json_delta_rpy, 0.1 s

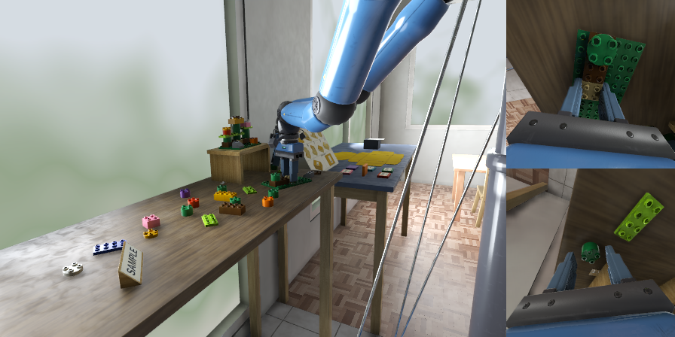R 678 -270 944, 19 15 -97, -65 76 0, 50. L 493 -97 936, 1 0 -100, 97 -24 0, 30. Base. Camera -88 787 1198, 63 -75 -21, -77 -64 -4

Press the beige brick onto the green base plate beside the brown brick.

{"right": {"position": {"x": 0.4, "y": 0.9, "z": -3.8}}, "left": {"grip": 0.00}}
